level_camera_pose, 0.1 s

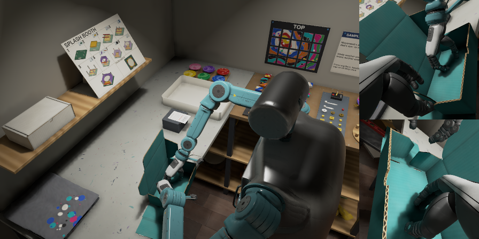R -75 1113 863, 1 100 0, -83 1 -55, 36, tips 14 18 124, 21 69 124, 4 69 124. L -108 1024 719, -10 98 19, 42 21 -88, 39, tips 15 -19 125, 21 -74 125, 4 -74 125. Base. Camera 1129, -3 64 77, 100 5 0
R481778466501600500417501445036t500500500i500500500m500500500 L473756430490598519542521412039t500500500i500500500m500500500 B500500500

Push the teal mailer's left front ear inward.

R482783466502600500417502445021t501509499i499499500 L474764429489597521547524415040
